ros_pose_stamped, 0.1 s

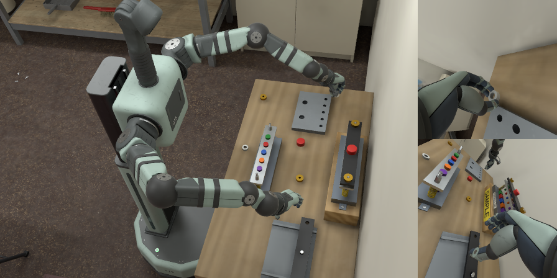R 558 -244 156, -1 0 -100, 50 87 0, 58, tips 13 4 105, 17 74 105, 3 75 106, -10 75 102. L 647 374 54, 1 1 -100, -56 -83 -1, 16, tips 13 -25 104, 20 -55 105, 5 -52 105, -8 -34 52. Base. Camera 685 -955 1461, -27 56 -78, 95 28 -13
right_pose: {position: {x: 0.5578, y: -0.2443, z: 0.1560}, orientation: {x: -0.259, y: -0.966, z: 0.000, w: 0.003}}
right_gripper: {position: 0.0584}
right_thumb: {thumb_x: 0.0127, thumb_y: 0.0037, thumb_z: 0.1046}
right_index: {index_x: 0.0172, index_y: 0.0744, index_z: 0.1054}
right_middle: {middle_x: 0.0030, middle_y: 0.0749, middle_z: 0.1057}
right_ring: {ring_x: -0.0104, ring_y: 0.0750, ring_z: 0.1023}
left_pose: {position: {x: 0.6473, y: 0.3744, z: 0.0536}, orientation: {x: -0.957, y: 0.291, z: -0.004, w: 0.006}}
left_gripper: {position: 0.0161}
left_thumb: {thumb_x: 0.0125, thumb_y: -0.0249, thumb_z: 0.1040}
left_index: {index_x: 0.0196, index_y: -0.0548, index_z: 0.1053}
left_middle: {middle_x: 0.0053, middle_y: -0.0524, middle_z: 0.1047}
left_ring: {ring_x: -0.0082, ring_y: -0.0339, ring_z: 0.0516}
base: {forward: 0.0000, left: 0.0000, turn_left: 0.000}

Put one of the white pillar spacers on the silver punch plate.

right_pose: {position: {x: 0.5570, y: -0.2445, z: 0.1563}, orientation: {x: -0.259, y: -0.966, z: 0.000, w: 0.003}}
right_gripper: {position: 0.0587}
right_thumb: {thumb_x: 0.0128, thumb_y: 0.0038, thumb_z: 0.1046}
right_index: {index_x: 0.0171, index_y: 0.0746, index_z: 0.1054}
right_middle: {middle_x: 0.0030, middle_y: 0.0751, middle_z: 0.1057}
right_ring: {ring_x: -0.0103, ring_y: 0.0752, ring_z: 0.1023}
left_pose: {position: {x: 0.6191, y: 0.3406, z: 0.0832}, orientation: {x: -0.947, y: 0.320, z: -0.002, w: 0.003}}
left_gripper: {position: 0.0012}
left_thumb: {thumb_x: 0.0136, thumb_y: -0.0314, thumb_z: 0.1025}
left_index: {index_x: 0.0189, index_y: -0.0498, index_z: 0.1041}
left_middle: {middle_x: 0.0051, middle_y: -0.0487, middle_z: 0.1031}
left_ring: {ring_x: -0.0082, ring_y: -0.0339, ring_z: 0.0501}
